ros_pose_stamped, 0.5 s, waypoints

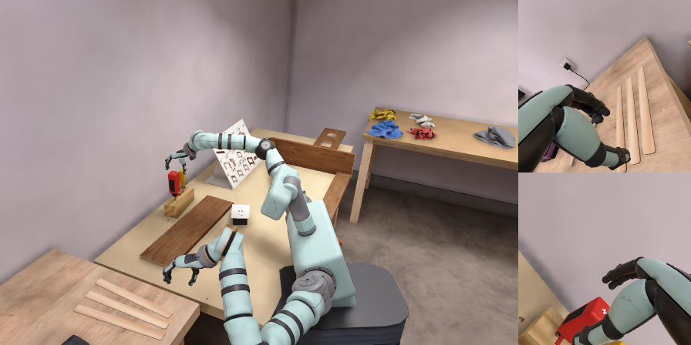R 669 -503 985, 14 -3 -99, 95 -26 15, 72, tips 13 -3 104, 18 81 106, 3 82 105. L 539 221 1012, 26 0 -97, -97 0 -26, 48, tips 13 -9 104, 18 -70 105, 3 -70 106. Base. Camera 373 999 1787, -5 -88 -47, -100 4 4
right_pose: {position: {x: 0.6688, y: -0.5031, z: 0.9848}, orientation: {x: 0.793, y: 0.605, z: 0.049, w: 0.056}}
right_gripper: {position: 0.0723}
right_thumb: {thumb_x: 0.0128, thumb_y: -0.0032, thumb_z: 0.1044}
right_index: {index_x: 0.0177, index_y: 0.0814, index_z: 0.1055}
right_middle: {middle_x: 0.0034, middle_y: 0.0820, middle_z: 0.1054}
left_pose: {position: {x: 0.5385, y: 0.2212, z: 1.0124}, orientation: {x: -0.700, y: 0.702, z: -0.092, w: 0.095}}
left_gripper: {position: 0.0484}
left_thumb: {thumb_x: 0.0128, thumb_y: -0.0088, thumb_z: 0.1044}
left_index: {index_x: 0.0178, index_y: -0.0697, index_z: 0.1054}
left_middle: {middle_x: 0.0034, middle_y: -0.0699, middle_z: 0.1056}
base: {forward: 0.0000, left: 0.0000, turn_left: 0.000}

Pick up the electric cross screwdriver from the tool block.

right_pose: {position: {x: 0.6906, y: -0.5471, z: 0.9817}, orientation: {x: 0.806, y: 0.587, z: 0.044, w: 0.055}}
right_gripper: {position: 0.0716}
right_thumb: {thumb_x: 0.0128, thumb_y: -0.0032, thumb_z: 0.1042}
right_index: {index_x: 0.0175, index_y: 0.0818, index_z: 0.1053}
right_middle: {middle_x: 0.0033, middle_y: 0.0818, middle_z: 0.1054}
left_pose: {position: {x: 0.5386, y: 0.2214, z: 1.0123}, orientation: {x: -0.700, y: 0.702, z: -0.092, w: 0.090}}
left_thumb: {thumb_x: 0.0134, thumb_y: -0.0091, thumb_z: 0.1046}
left_index: {index_x: 0.0178, index_y: -0.0698, index_z: 0.1054}
left_middle: {middle_x: 0.0034, middle_y: -0.0700, middle_z: 0.1057}
base: {forward: 0.0000, left: 0.0001, turn_left: 0.000}
